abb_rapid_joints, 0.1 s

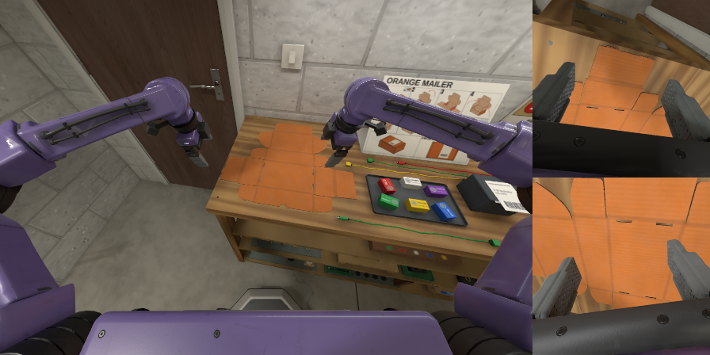R joints 116 50 73 101 -53 -93 -13, 552 -203 155, 24 7 -97, -97 0 -24, 94. L joints 116 50 73 101 -53 -93 -13, 553 199 155, 24 -7 -97, 97 0 24, 94. Torso joints 709. Base. Head 0 52. Camera 125 -1 558, 61 0 -79, 0 -100 0
T_ROB_R: MoveAbsJ [116.1,50.1,73.0,101.4,-53.3,-93.0,-13.1], vmax, fine, tool0;
T_ROB_R: g_MoveTo 94.0;
T_ROB_L: MoveAbsJ [115.9,49.7,73.1,101.2,-53.5,-93.0,-12.8], vmax, fine, tool0;
T_ROB_L: g_MoveTo 94.0;
Set_torso [708.9];
Set_base [0.0,0.0,0.0];
Set_head [0.0,52.1];

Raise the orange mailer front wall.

T_ROB_R: MoveAbsJ [116.1,49.8,73.0,101.3,-53.3,-93.0,-12.9], vmax, fine, tool0;
T_ROB_L: MoveAbsJ [115.9,50.0,73.1,101.3,-53.5,-93.0,-13.0], vmax, fine, tool0;
Set_base [0.0,0.0,-0.9];
Set_head [0.1,52.0];
